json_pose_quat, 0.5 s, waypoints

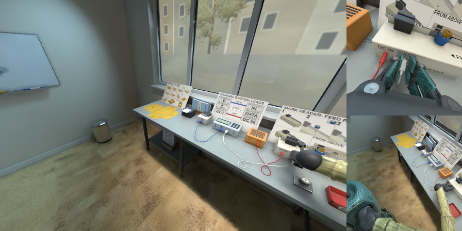R 879 -448 69, 76 -28 -58, -34 -94 1, 16. Base. Camera 134 35 623, 81 35 -48, 39 -92 0
{"arm": {"position": [0.879, -0.448, 0.069], "rotation": [0.083, 0.876, -0.151, 0.450], "gripper": 0.016}, "base": [0.000, 0.000, 0.000]}

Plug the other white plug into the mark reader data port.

{"arm": {"position": [0.884, -0.451, 0.069], "rotation": [0.083, 0.875, -0.151, 0.452], "gripper": 0.000}}
